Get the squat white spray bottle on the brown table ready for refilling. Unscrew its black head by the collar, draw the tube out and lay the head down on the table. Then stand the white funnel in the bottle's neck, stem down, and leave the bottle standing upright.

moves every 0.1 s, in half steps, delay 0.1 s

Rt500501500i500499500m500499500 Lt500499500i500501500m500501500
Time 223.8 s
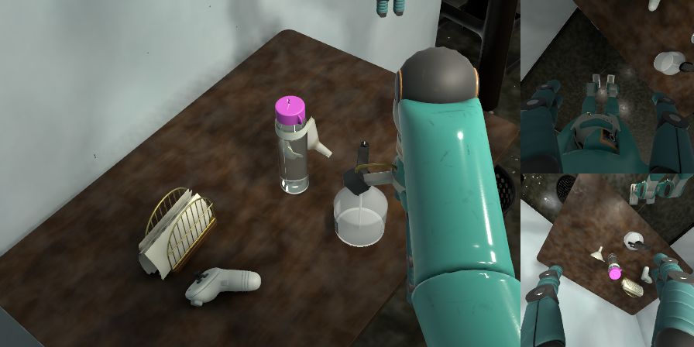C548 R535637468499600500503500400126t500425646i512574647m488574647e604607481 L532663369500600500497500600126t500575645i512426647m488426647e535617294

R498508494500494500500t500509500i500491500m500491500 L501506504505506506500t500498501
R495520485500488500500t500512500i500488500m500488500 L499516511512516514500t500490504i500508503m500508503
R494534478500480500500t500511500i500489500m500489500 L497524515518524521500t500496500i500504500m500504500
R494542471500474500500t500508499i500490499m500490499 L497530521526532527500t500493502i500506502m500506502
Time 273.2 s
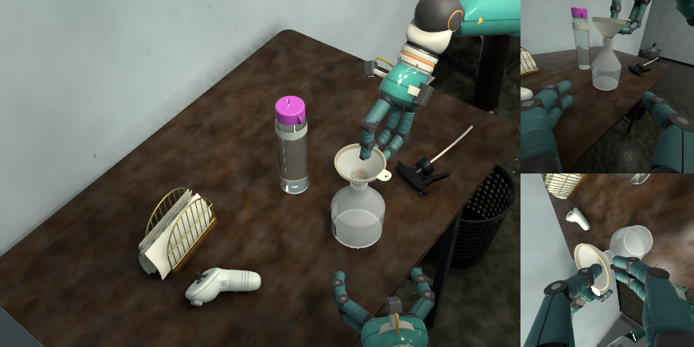C548 R530700439454575452558566548022t500480645i512519646m488521646e619685499 L529722392494521598600500506100t500559645i512442646m488442646e544691263

hold
R504494505
R509486511
R519476518
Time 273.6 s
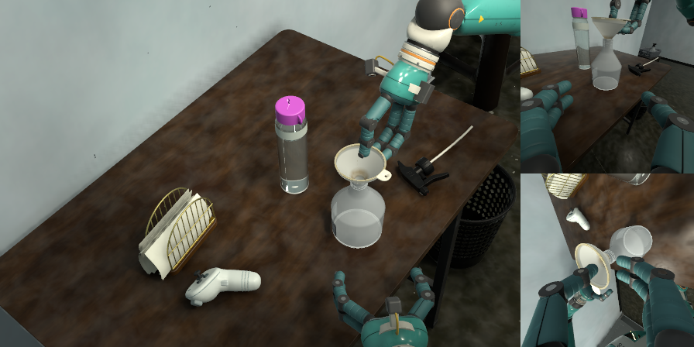C548 R531698441454575452558566548026t500478645i512521647m488521647e619685499 L529722392494521598600500506100t500559645i512442646m488442646e544691263

R524468524
R532466533
R541464544
R549464553
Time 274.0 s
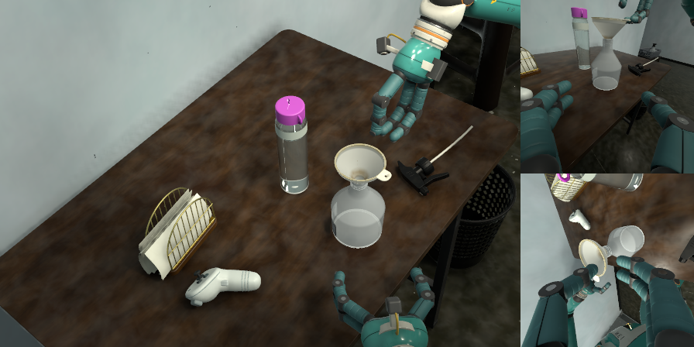C548 R538690448454575452558566548026t500478645i512521647m488521647e625686497 L529722392494521598600500506100t500559645i512442646m488442646e544691263

R551464556
R550470552
R544474544
R529482530
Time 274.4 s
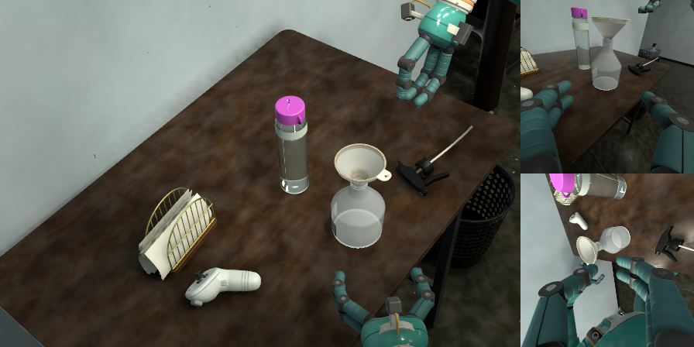C548 R549683459454574452558566548026t500478645i512521647m488521647e633688495 L529722392494521598600500506100t500559645i512442646m488442646e544691263

R512492514502500499500
hold
hold
R500500500
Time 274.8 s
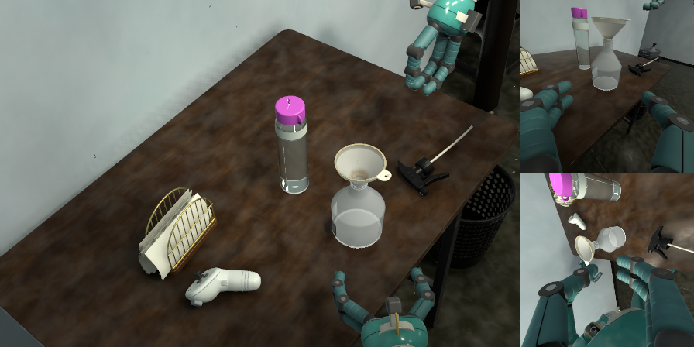C548 R550682461454575452558566548026t500478645i512521647m488521647e634688495 L529722392494521598600500506100t500559645i512442646m488442646e544691263

hold
hold
hold
hold
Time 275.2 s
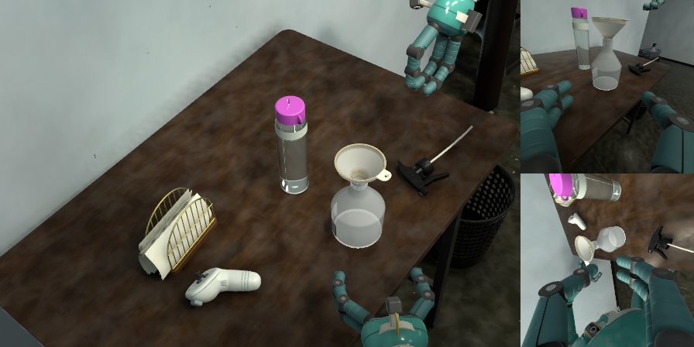C548 R550682461454575452558566548026t500478645i512521647m488521647e634688495 L529722392494521598600500506100t500559645i512442646m488442646e544691263

hold
hold
hold
hold
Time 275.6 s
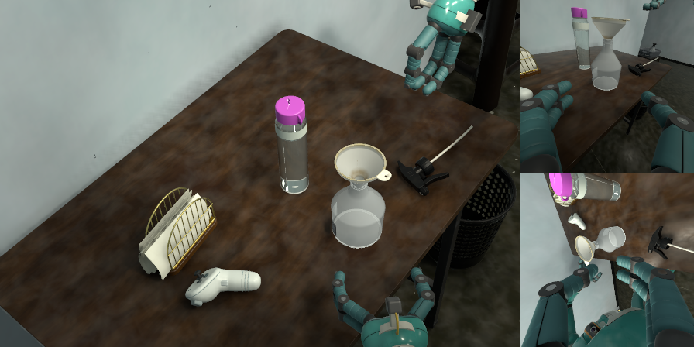C548 R550682461454575452558566548026t500478645i512521647m488521647e634688495 L529722392494521598600500506100t500559645i512442646m488442646e544691263

done
